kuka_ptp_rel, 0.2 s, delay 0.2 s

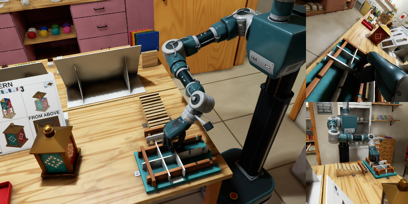R joints 73 14 -92 94 34 -86 96, 562 89 65, 4 4 -100, 98 -18 3, 0, tips 14 39 124, 23 54 126, 6 55 125, -10 43 55, -22 42 51. Torso joints 744. Base. Camera 905 638 849, -33 -69 -64, -89 45 -3

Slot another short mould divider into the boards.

PTP_REL {A1 -0.23, A2 -0.04, A3 -0.10, A4 -0.21, A5 -0.24, A6 0.21, A7 0.03}
GRIP(0.0)
SET_thumb({thumb_x -1.5, thumb_y -6.6, thumb_z 2.5})
SET_index({index_x 1.2, index_y 3.9, index_z 1.2})
SET_middle({middle_x 0.3, middle_y 2.7, middle_z 1.1})
